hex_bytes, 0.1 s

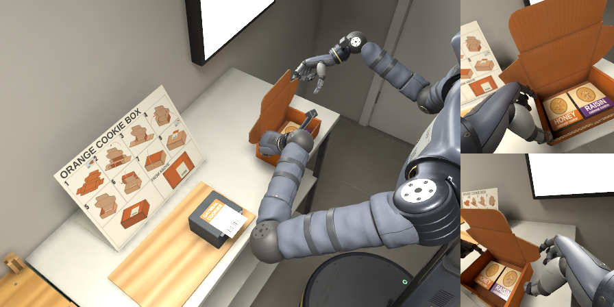R 244 974 1089, -35 70 -62, -87 0 49, 47, tips 15 4 124, 15 89 125, 6 44 74, -10 40 66, -21 39 60. L 134 1025 852, 19 94 29, 83 0 -56, 55, tips 15 1 125, 15 -93 126, 6 -44 74, -10 -40 66, -21 -39 60. Base. Camera 1962, -1 78 63, 100 2 0

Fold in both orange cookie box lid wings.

8137B17F58137FF7EB8298008008008008008008008008008008008008008008007F77FF80B80080080097680475D80F80089D80D8008017E48008007E47FD8007F2800800800
